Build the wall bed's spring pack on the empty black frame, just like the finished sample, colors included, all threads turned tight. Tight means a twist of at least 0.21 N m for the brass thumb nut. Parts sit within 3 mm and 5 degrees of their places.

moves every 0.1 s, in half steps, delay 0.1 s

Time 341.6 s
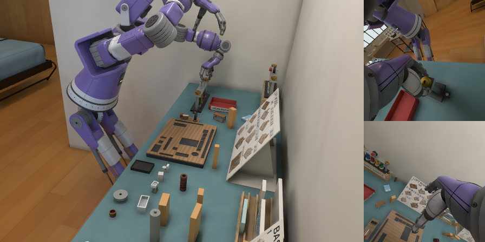C528 R530560572500600500596500474096t515488623i521606624m504606625r487607622e482552520 L546656692500600500578500562032t514477624i525430626m507430626r490457556e499593711

L498500502500410500500i499496500r500503506
L498500500500396500500r500503507
L500500500500394500500r500501506
L500500500500394498500
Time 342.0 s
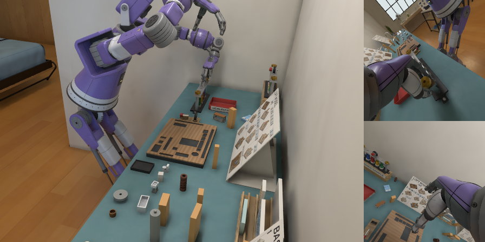C528 R530560572500600500596500474096t515488623i521606624m504606625r487607622e482552520 L546656692499600501526499597038t515480624i524427626m507427625r490460563e486591720

L500500500498392498500
L498500500498392498500
Re500500500 L498500502498392500500e415480529
L498500500498406500500
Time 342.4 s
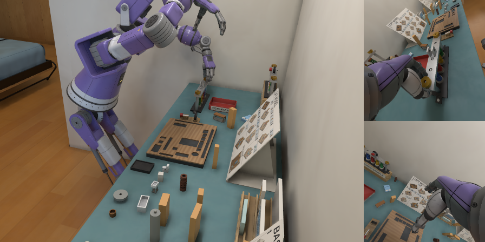C528 R530560572500600500596500474096t515488623i521606624m504606625r487607622e482552520 L545656692499600501451499587038t515480624i524427626m507427625r490460565e468586727

L500500498498416498500
L498502498500426498500
L498500498500430500500r500500501
L500498498500432500500
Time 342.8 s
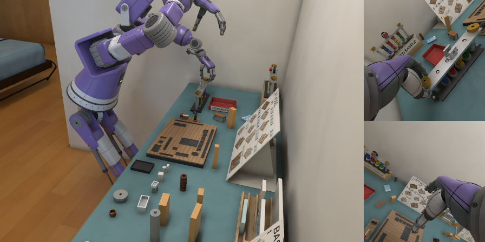C528 R530560572500600500596500474096t515488623i521606624m504606625r487607622e482552520 L545656692499600500412499548038t515480624i524427626m507427626r490460566e460583729

L500498498500432500500e490502502
L500500498500430500500
L502500500500420498500
L502500500500414498500
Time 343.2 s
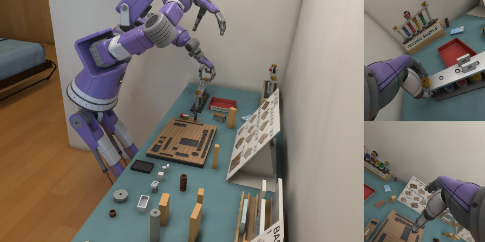C528 R530560572500600500596500474096t515488623i521606624m504606625r487607622e482552520 L545656692499600500400499497038t515480624i524427626m507427626r490460566e460584729

L502500500502404500500
L502500500502396500500
L502500500502394500500
L500500502502398500500
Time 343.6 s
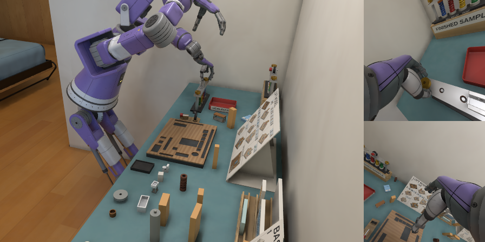C528 R530560572500600500596500474096t515488623i521606624m504606625r487607622e482552520 L546656692501600499426500432038t515480624i524427626m507426626r490460566e473588725

L500502500502418502500
L500502500502446502500t500496500i500504500m500505500
Lt500495500i500505500m500506500
L498500500500496502500t500495500i500506500m500506500
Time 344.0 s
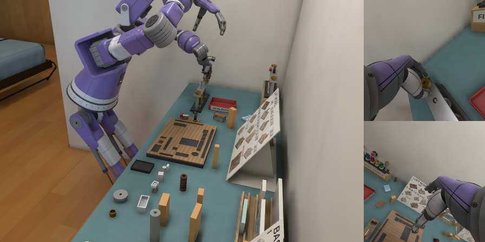C528 R530560572500600500596500474096t515488623i521606624m504606625r487607622e482552520 L546656692501600500461500408033t515477624i524430626m507430626r490460566e484591721

L498500500500506502500t500499500i500506500m500506500
L500500500500512502500t500498499i500501499m500501499
L500502500500530500500t501486496i499505498m499506497r500500498
L500500500500552500500t502475492i499510496m499510495r500500497
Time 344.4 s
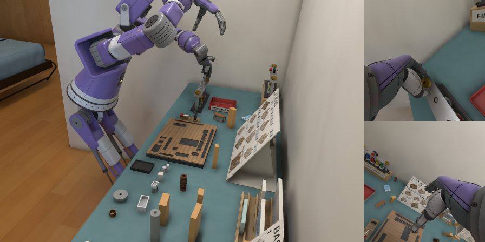C528 R530560572500600500596500474096t515488623i521606624m504606625r487607622e482552520 L546656692500600500451500413026t515475624i524434625m506434625r490460566e481590722

L500500500500576500500t501481495i499508498m500508497
L500500502498596500500t501478493i499510497m500510496r500500497
L500498502498606500500t502474491i498512496m500512495r500500497e413476529
L500500502498602498500t502470489i498514496m500513495
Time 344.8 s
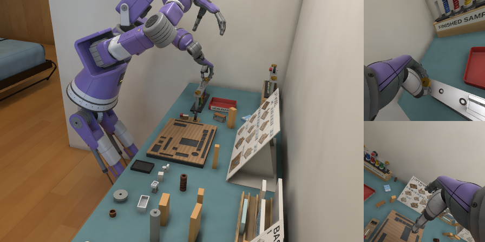C528 R530560572500600500596500474096t515488623i521606624m504606625r487607622e482552520 L545656692499600500409499459023t516473624i524435624m506435624r490460562e467586727

L500500500498592498500t502466486i497516494m500515493r500500497
L500500500498584500500t502463483i497518493m499517492
L500500500498578500500i497519493r500499497
L500498502498572498500t500469487i498516495m500514494r500499497
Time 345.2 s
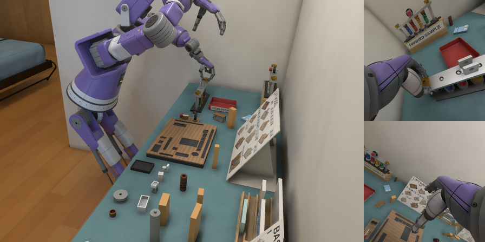C528 R530560572500600500596500474096t515488623i521606624m504606625r487607622e482552520 L545656692499600500402499521022t518471623i523434624m504436624r490460559e459582729

L502498502500566498500t499468486i498517494m501515493
L502500502500568498500t497472489i498516495m501513495r500499498
L502500500500574500500t495474490i498515495m501512495
L502500500500576500500t493476491i499514496m501511496r500498499
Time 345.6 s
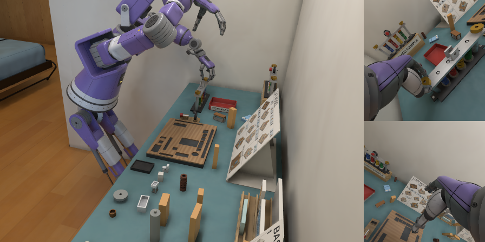C528 R529560572500600500596500474096t515488623i521606624m504606625r487607622e482552520 L545656692499600500428500570021t521471623i523435625m505436624r490458556e462583728

L502500500500584498500t491478492i499512496m501510496
L502498502500596500500t490479493i499511497
L502498502500606500500t489480493m500509497
L502500502500608500500t487481493
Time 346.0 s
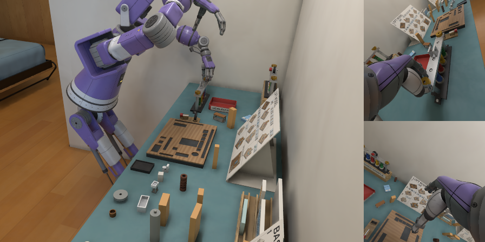C528 R530560572500600500596500474096t515488623i521606624m504606625r487607622e482552520 L545656692500600500478500598020t524470623i524434625m506436624r490457556e474588725

L502500502500610500500t485482493e593520457
L502500500502612500500t483482493m501508497
L504498502502610500500t482482493m501511496
L510498500502610500500t493483494i499507497m500511495
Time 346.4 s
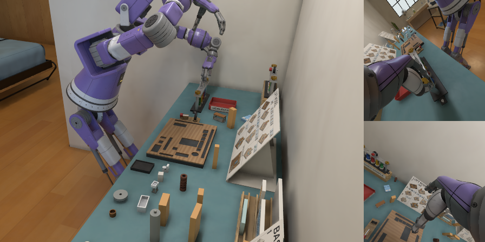C528 R529559572500600500596500474096t515488623i521606624m504606625r487607622e482552520 L544656692500600499553501585014t526465622i523439624m506434625r490457556e491592717

L512498498502596500500t493487495i499506498m500511496
L514498494502578500500t492488496i499506499m500514496
L512496492504550500500t490492497i499506499m500512496
L510496494504526498500t488494499i499506499m500511497
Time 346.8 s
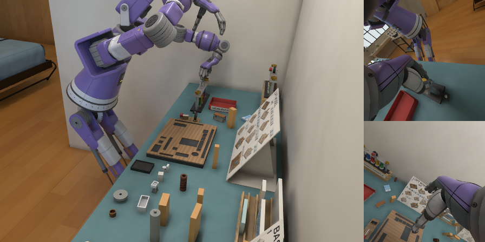C528 R529559572500600500596500474096t515488623i521606624m504606625r487607622e482552520 L544656693499600499589501545005t530458620i523440624m505436625r490457556e499594710

Lt487499500i499504499m500508497
Lt486503501i500502499m501506498
Lt486506502i500501500m501505499
L510498494502500500500t488507502i500499500m501503499r500500501
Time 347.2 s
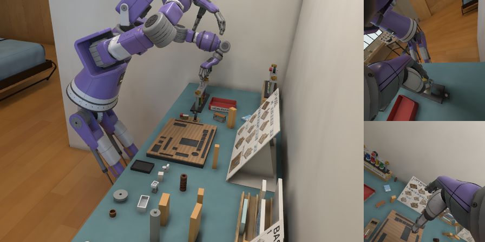C528 R529559572500600500596500474096t515488623i521606624m504606625r487607622e482552520 L544656692500600499591500542010t529461621i524439624m506435625r490457556e500594710

L510498494502496500500t488510502i500495500m500499499r500502504
L508500494502494500500t488514502i500491500m500494499r500500506
L506500494500494500500t491514502i500490501m500493500r500502508
L502500496502494500500t491510501i500492501m500494500r500502507
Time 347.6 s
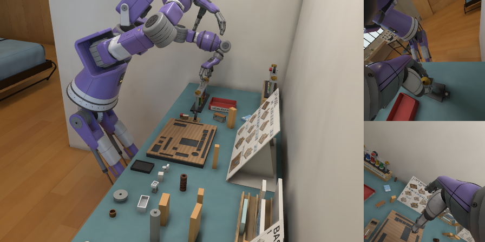C528 R530560572500600500596500474096t515488623i521606624m504606625r487607622e482552520 L546656691500600499589501546034t518477624i524428625m506428625r490458563e500594709

L500500502502492500500t496505500i500496500m500497500r500502504
L498500504502484500500i500499500r500501502e494492506
L498500502500472500500t500499500
L500498500500452500500i500501500
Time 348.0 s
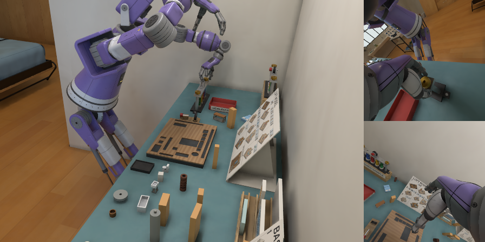C528 R530560572500600500596500474096t515488623i521606624m504606625r487607622e482552520 L545656692500600500581500559039t515480624i524426626m506427625r490460566e499593710

L500500500500432500500
L500500500500418500500
L498500502500414500500
L500500502498424500500
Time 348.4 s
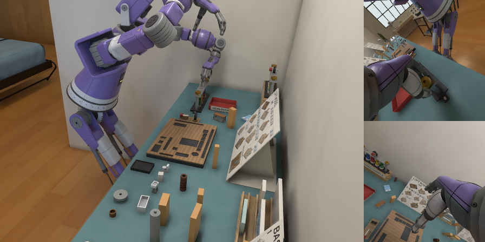C528 R530560572500600500596500474096t515488623i521606624m504606625r487607622e482552520 L545656692500600501542500591038t515479624i524427625m506427625r490460566e489592717

L500498500498442500500
L500500500500462500500t500495500i500505500m500505500
L500500500500486498500m500509500
L500500500500502498500i500505500m500504500
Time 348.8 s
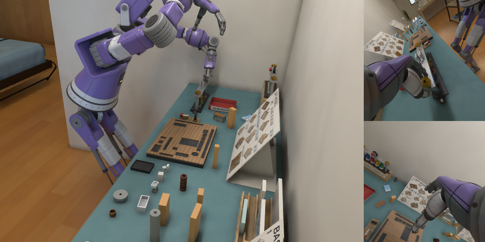C528 R530560572500600500596500474096t515488623i521606624m504606625r487607622e482552520 L546656692500600500514500599031t515476624i524430625m506431625r490460566e483590721

L500500500500508500500t500496500i500505500m500505500
L500500500500516500500t500496500i500499500m500499500
L500500500500528500500t500498500i500501500m501500500
L500500500500544500500t501485496i499508498m500507497r500500499
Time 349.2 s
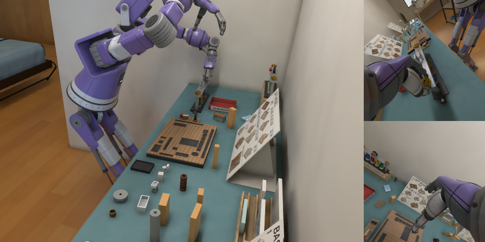C528 R530560572500600500596500474096t515488623i521606624m504606625r487607622e482552520 L545656692500600500525500597027t515473625i524431626m506432626r490460566e485591720

L500500500500564500500t502471489i498517495m499516494r500500497e547506471
L500500500500576500500t503463483i497520493m499520491
L500500498500580500500t501466485i497518494m500517493r500500497
L500500500500572502500t497467485i498519493m500516493r500500497
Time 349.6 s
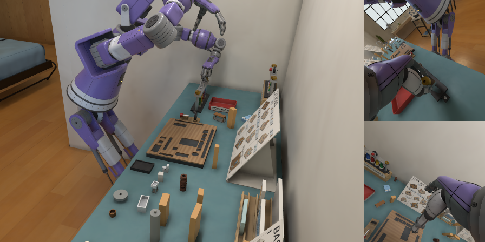C528 R530560572500600500596500474096t515488623i521606624m504606625r487607622e482552520 L546656691501600499569500573021t524470624i523433625m505437624r490460563e495593713

L498500502502558502500t492469487i499519494m500513495
L498498504502538500500t487472489i499517495m500510496r500500497
Lt485475490i499515495m501507497r500499497
Lt487479492i499514496m501504498
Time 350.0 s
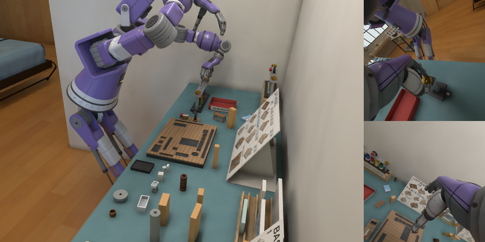C528 R530560572500600500596500474096t515488623i521606624m504606625r487607622e482552520 L546656691500600499587500550020t522470624i522431626m505439624r490460559e500594710

Lt487483494i500513497m501503499r500499497
L494500506t489485495i500512497m501502499r500499498
Lt495492498i500506499m501501499r500500499
L494500506502504500500t502499500i499500500m500501500r500500502
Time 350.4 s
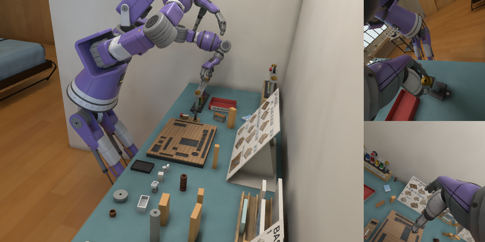C528 R530560572500600500596500474096t515488623i521606624m504606625r487607622e482552520 L546656691500600499587500550023t517472624i523431626m505437625r490459557e500594710

Lt503500500i499499500m500500499r500501502
Lt502500500i500498500m500499500
Lt501501499i500498499m500498499
Lt501502500i500497500m500498500
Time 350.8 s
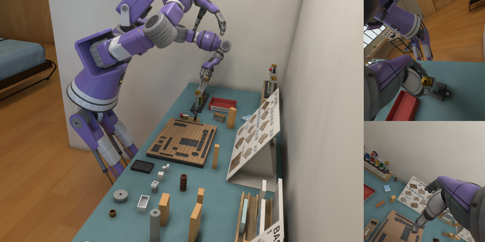C528 R530560572500600500596500474096t515488623i521606624m504606625r487607622e482552520 L546656691501600500587500549027t519474624i523429626m504435625r490459559e500594710

L498496504500498502500t499509500i500493500m501490500r500500503
L498490504t497508500i501495500m501489500r500500505
L500480502500498500500t497506500i501499500m502490500r500500505
L500472500t497502500m501497501r500500504
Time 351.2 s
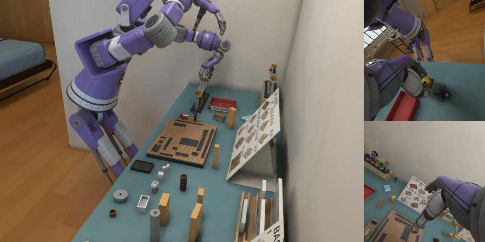C528 R530560572500600500596500474096t515488623i521606624m504606625r487607622e482552520 L545653692500600500587500549043t517481624i523424626m506423625r490460564e499593710

L500472498r500500503e500484502
L500476500m500502500
L500484500
L500494500t500499500
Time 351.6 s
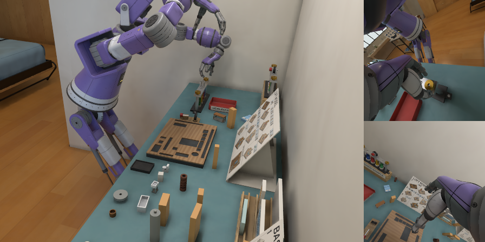C528 R530560572500600500596500474096t515488623i521606624m504606625r487607622e482552520 L545649692500600500587500550042t515482624i523425626m506425625r490460566e499591711

hold
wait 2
Lt500503501i500496501m500504498
Lt499513502i497486502m499519487
Lt499523500i495477500m499527471
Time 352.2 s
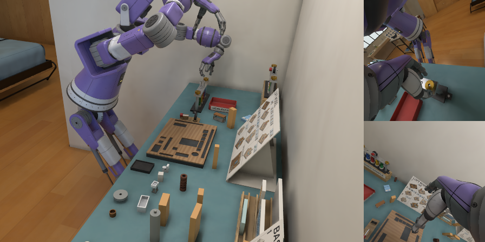C528 R530560572500600500596500474096t515488623i521606624m504606625r487607622e482552520 L545648692500600500587500550045t515485625i523420627m506431622r490460566e499591711

Lt500526498i495475497m500526456
Lt500519497i494483496m501514467
hold
Lm501501494
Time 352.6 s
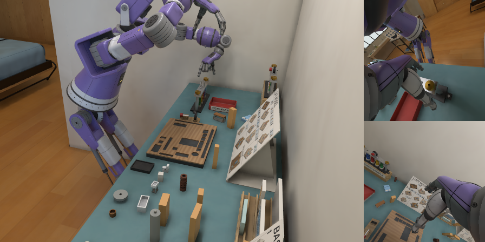C528 R530560572500600500596500474096t515488623i521606624m504606625r487607622e482552520 L545648692500600500587500550070t515511623i516395624m506457579r490460566e499591711

Lm500500495
L500498500t501498501i500503501m500499496
L500494498t501493501i500508502
L498488492500498500500t500489501i500511501
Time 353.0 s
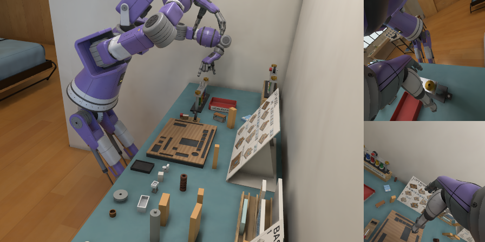C528 R530560572500600500596500474096t515488623i521606624m504606625r487607622e482552520 L545648692500600500587500550068t515510624i515397625m506456575r490460566e499590711

L495482472500492500500t500487501i500513501
L490482450500486500500i500512500
L486488424500478500500t500495499i500512500
L483494402500472500500t500497498i500511500
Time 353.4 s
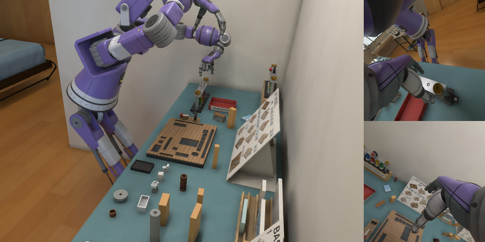C528 R530560572500600500596500474096t515488623i521606624m504606625r487607622e482552520 L544645682500600500582500558047t515496625i515414626m506456574r490460566e497590712

L480500387498468500500t500493499i500504500
L476504379498466500500t500489500i500505500e504500498
L476508377498464500500t500497500i500505500e506498496
L476506377498464500500t501485499i502520497m500500498r500500498
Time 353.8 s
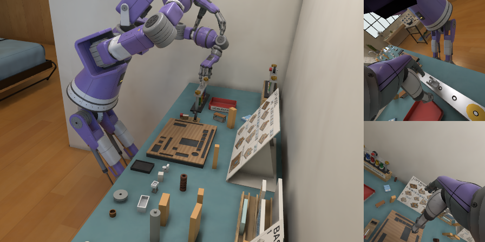C528 R530560572500600500596500474096t515488623i521606624m504606625r487607622e482552520 L540645657500600501565499576034t515488625i515421626m506456574r490460566e498590711

L476508375498464500500t500498500i500501500m500501500r500501500
L476508375498464500500t500497500m500501500r500500501
L476508371498464500500m500500501r500500501e529506471
L478508373498464500500e535500465
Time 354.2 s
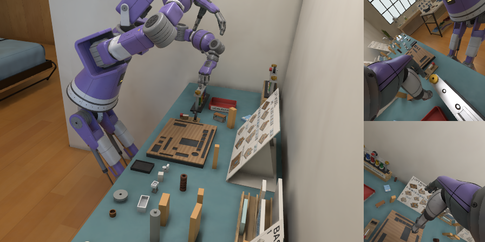C528 R530560572500600500596500474096t515488623i521606624m504606625r487607622e482552520 L535647631500600501544499590029t515484624i515423625m506457574r490460566e503592707

L478512383498466500500
L481518393498470500500
L485532412498476498500
L488548436498482498500
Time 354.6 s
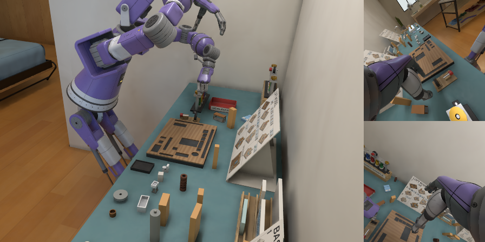C528 R530560572500600500596500474096t515488623i521606624m504606625r487607622e482552520 L531651609500600501524499597030t515484624i515423626m506457574r490460566e511593698

L493556462498490498500
L497556482e507518484
L500544496498498500500
L500528500
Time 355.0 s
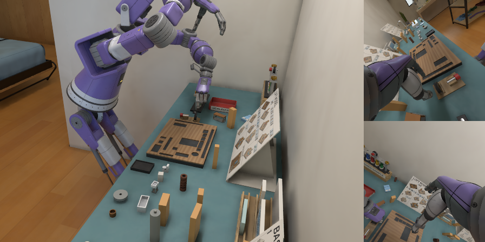C528 R530560572500600500596500474096t515488623i521606624m504606625r487607622e482552520 L530661603500600500519500598030t515484624i515423626m506457574r490460566e513597694

L500516502
hold
hold
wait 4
L498506500
